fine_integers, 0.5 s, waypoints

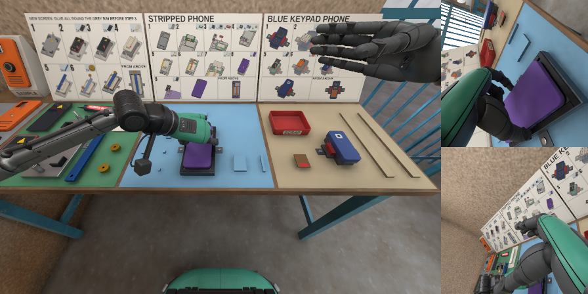R 453 -178 1137, 0 100 -1, 100 0 -10, 96, tips 15 -12 123, 21 106 124, 4 106 125, -13 107 122, -28 104 102. L 495 62 856, 47 1 -88, -1 100 1, 50, tips 13 -1 125, 15 -87 124, 6 -44 63, -10 -42 56, -22 -42 51. Base. Head 0 38. Camera 174 0 1220, 64 0 -76, 0 -100 0
45258,-17815,113682,-12670,-11466,-11334,9600,1493,-1205,12306,2112,10566,12424,394,10633,12532,-1255,10669,12163,-2812,10437,10222,49480,6161,85618,-110,26527,107,5020,1333,-70,12486,1532,-8731,12352,638,-4448,6282,-1007,-4243,5603,-2201,-4215,5089,0,0,0,8,6639

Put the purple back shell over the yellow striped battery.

45272,-17826,113673,-12668,-11466,-11336,9600,1492,-1200,12307,2112,10562,12425,393,10631,12533,-1256,10666,12164,-2812,10435,10223,49502,6242,85412,-100,26521,103,5044,1340,-24,12432,1573,-8792,12449,638,-4544,6284,-1020,-4260,5591,-2165,-4216,5076,-14,0,0,14,6638
